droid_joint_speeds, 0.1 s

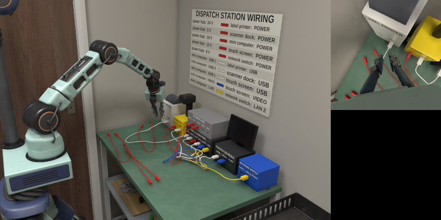R joints -19 50 6 72 7 35 -27, 680 309 108, 30 28 -91, 69 -72 0, 21. Torso joints 342. Base. Camera -63 -1112 730, 45 82 -35, 88 -48 1

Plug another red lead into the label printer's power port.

[0.05, 0.38, 0.38, -0.52, -0.10, 0.36, -0.73, 0.85, 0.000, 0.000, 0.000, 0.00]
